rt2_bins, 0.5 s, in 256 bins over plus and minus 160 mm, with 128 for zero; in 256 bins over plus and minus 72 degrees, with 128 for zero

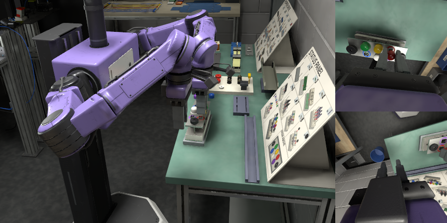R 421 -259 182, 0 0 -100, -6 100 0, 28. L 434 -55 114, 0 0 -100, 7 -100 0, 23. Camera 662 -1039 672, -29 82 -49, 95 31 -4

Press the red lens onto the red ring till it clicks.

0 128 128 128 128 128 128 179 128 129 120 128 128 128 223
